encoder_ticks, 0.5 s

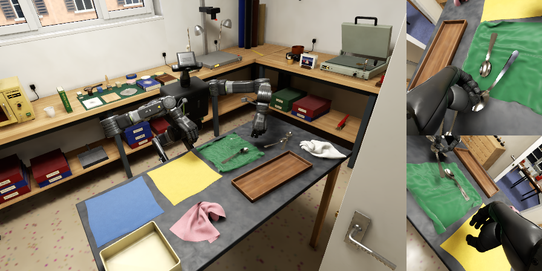R joints 123 68 -84 138 87 -79 53, 385 -195 116, 0 0 -100, 94 33 0, 21, tips 15 29 124, 21 64 125, 4 65 125, -12 65 121, -28 66 110. L joints 106 35 -82 85 101 -81 5, 539 119 75, -29 12 -95, -63 73 28, 0, tips 15 -40 123, 23 -54 123, 5 -49 124, -10 -43 56, -22 -42 51. Torso joints 178. Base. Camera 1319 -738 823, -70 46 -54, 59 80 -8
3443,2826,1089,3620,3034,1154,2656,21,15,29,124,21,64,125,4,65,125,-12,65,121,-28,66,110,3259,2452,1113,3014,3195,1125,2106,0,15,-40,123,23,-54,123,5,-49,124,-10,-43,56,-22,-42,51,178,0,0,2048

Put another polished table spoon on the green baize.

3446,2826,1091,3620,3037,1152,2656,20,15,29,124,21,65,125,4,65,125,-12,65,121,-28,66,109,3283,2369,1070,2969,3166,1146,2289,0,8,-59,114,21,-46,120,5,-39,119,-11,-43,56,-21,-41,52,177,0,0,2048
